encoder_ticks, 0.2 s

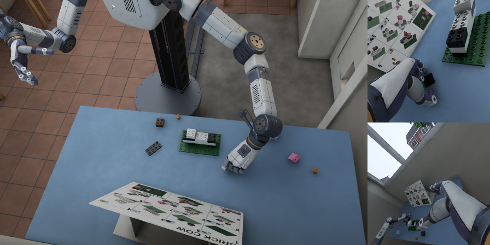R joints 36 18 -8 112 75 -72 60, 538 -48 341, -19 96 -19, 98 19 -3, 96, tips 15 -12 123, 21 106 124, 4 106 125, -13 107 122, -28 104 102. L joints -4 63 14 63 97 -65 -64, 440 644 -3, 4 -2 -100, -91 42 -4, 28, tips 16 -17 107, 16 -77 107, 6 -43 74, -10 -40 66, -22 -39 60. Torso joints 614. Base. Camera 838 742 1002, -40 -31 -86, -48 87 -9
2456,2250,1962,3319,2903,1231,2727,96,15,-12,123,21,106,124,4,106,125,-13,107,122,-28,104,102,2002,2761,2206,2763,3149,1310,1314,28,16,-17,107,16,-77,107,6,-43,74,-10,-40,66,-22,-39,60,614,0,0,2048

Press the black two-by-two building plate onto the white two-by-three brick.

2457,2249,1962,3318,2902,1230,2727,96,15,-12,123,21,106,124,4,106,125,-13,107,122,-28,104,102,2003,2761,2206,2762,3149,1310,1313,20,17,-22,107,16,-72,108,6,-43,74,-11,-40,66,-21,-39,60,614,0,0,2048
